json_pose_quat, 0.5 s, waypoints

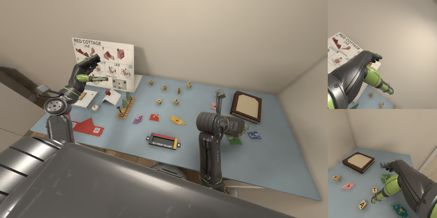R 405 -189 148, 57 -8 -82, -2 -100 9, 96, tips 15 -12 123, 21 106 124, 4 106 125, -13 107 122, -28 104 102. L 414 403 303, 70 -72 0, -67 -66 -35, 96, tips 15 12 123, 21 -106 124, 4 -106 125, -13 -107 122, -28 -104 102. Base. Camera 88 22 608, 54 16 -83, 28 -96 0
{"right": {"position": [0.405, -0.189, 0.148], "rotation": [0.044, 0.954, 0.005, 0.297], "gripper": 0.096, "thumb": [0.015, -0.012, 0.123], "index": [0.021, 0.106, 0.124], "middle": [0.004, 0.106, 0.125], "ring": [-0.013, 0.107, 0.122], "little": [-0.028, 0.104, 0.102]}, "left": {"position": [0.414, 0.403, 0.303], "rotation": [0.155, 0.593, -0.385, 0.690], "gripper": 0.096, "thumb": [0.015, 0.012, 0.123], "index": [0.021, -0.106, 0.124], "middle": [0.004, -0.106, 0.125], "ring": [-0.013, -0.107, 0.122], "little": [-0.028, -0.104, 0.102]}, "base": [0.000, 0.000, 0.000]}

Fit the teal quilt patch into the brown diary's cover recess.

{"right": {"position": [0.397, -0.185, 0.140], "rotation": [0.014, 0.954, -0.039, 0.298]}, "left": {"position": [0.414, 0.403, 0.302]}}
